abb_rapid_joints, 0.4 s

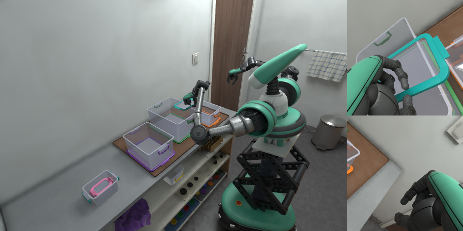R joints 121 83 -83 132 81 -74 42, 462 -245 244, 14 3 -99, 98 16 14, 7, tips 15 31 125, 16 63 126, 6 44 74, -10 40 66, -22 39 60. L joints 74 47 -41 117 51 -103 53, 528 186 190, 0 -1 -100, -100 -9 0, 4, tips 18 -30 107, 22 -54 107, 7 -45 63, -10 -43 56, -22 -42 50. Torso joints 193. Base. Camera -232 1082 866, 61 -58 -54, -71 -70 -6
T_ROB_R: MoveAbsJ [121.2,83.1,-83.5,131.7,80.7,-73.7,42.1], vmax, fine, tool0;
T_ROB_R: g_MoveTo 7.0;
T_ROB_R: Set_thumb [15.3,31.0,124.7];
T_ROB_R: Set_index [15.6,62.6,125.8];
T_ROB_R: Set_middle [6.1,43.5,74.2];
T_ROB_R: Set_ring [-9.9,39.9,66.3];
T_ROB_R: Set_little [-21.6,39.2,59.7];
T_ROB_L: MoveAbsJ [73.7,46.9,-41.1,117.4,51.1,-103.4,52.5], vmax, fine, tool0;
T_ROB_L: g_MoveTo 4.1;
T_ROB_L: Set_thumb [18.3,-30.5,107.3];
T_ROB_L: Set_index [22.4,-54.0,107.3];
T_ROB_L: Set_middle [6.8,-45.2,62.8];
T_ROB_L: Set_ring [-10.1,-43.0,55.8];
T_ROB_L: Set_little [-21.8,-41.9,50.5];
Set_torso [193.2];
Set_base [0.0,0.0,0.0];

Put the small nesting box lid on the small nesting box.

T_ROB_R: MoveAbsJ [121.1,82.9,-83.5,131.5,80.6,-73.7,42.1], vmax, fine, tool0;
T_ROB_R: g_MoveTo 6.9;
T_ROB_R: Set_thumb [16.0,31.2,124.9];
T_ROB_R: Set_index [15.5,62.5,125.8];
T_ROB_R: Set_middle [6.0,43.6,74.2];
T_ROB_R: Set_ring [-10.1,39.9,66.2];
T_ROB_R: Set_little [-21.2,39.2,59.8];
T_ROB_L: MoveAbsJ [73.6,46.9,-41.1,117.3,51.1,-103.3,52.4], vmax, fine, tool0;
T_ROB_L: g_MoveTo 0.0;
T_ROB_L: Set_thumb [18.9,-32.4,105.4];
T_ROB_L: Set_index [21.1,-46.3,102.0];
T_ROB_L: Set_middle [6.8,-45.3,62.9];
T_ROB_L: Set_ring [-10.4,-42.4,56.1];
T_ROB_L: Set_little [-20.9,-41.1,51.1];
Set_base [-9.5,98.0,0.0];
